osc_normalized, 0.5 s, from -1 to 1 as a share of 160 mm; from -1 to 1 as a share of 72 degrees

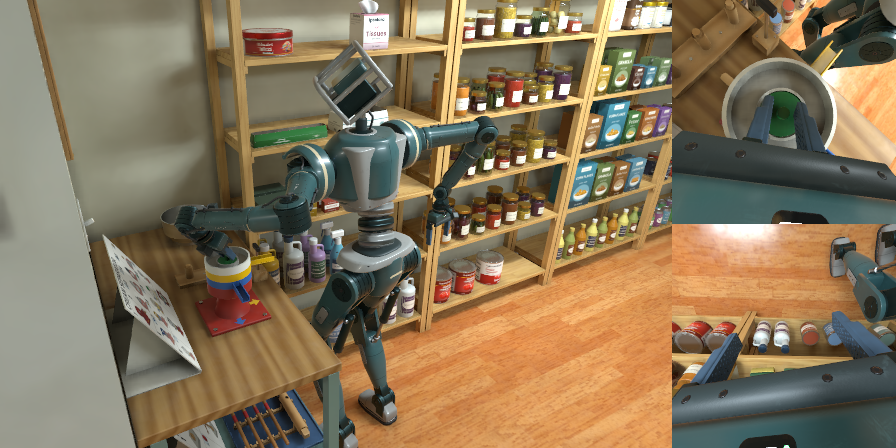R -4 -449 756, -1 0 -100, 0 100 0, 110. L 117 476 990, 15 -59 -80, -96 -26 2, 26. Base. Camera -1058 1156 1751, 64 -62 -45, -69 -72 0

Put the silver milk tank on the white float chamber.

[0.000, 0.000, 0.000, 0.000, 0.000, 0.000, -1.00, 0.162, -0.046, 0.175, 0.029, 0.003, -0.021, 0.52, 0.000, 0.000, 0.000]
